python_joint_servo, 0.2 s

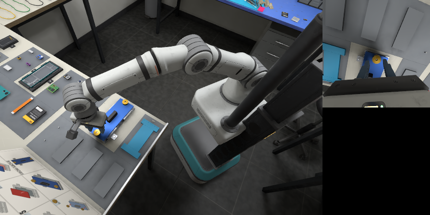R joints -84 56 50 0 74 121, 133 716 57, 0 0 -100, 60 80 0, 39. Torso joints 442. Base. Camera -217 654 700, 44 -30 -85, -46 -88 7
arm.servo_j([-1.470, 0.976, 0.867, -0.001, 1.298, 2.113])
arm.gripper.move(0.039)
torso.move(0.442)
base.move(0.000, 0.000, 0.000)

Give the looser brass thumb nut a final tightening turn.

arm.servo_j([-1.454, 0.918, 0.954, 0.001, 1.266, 1.582])
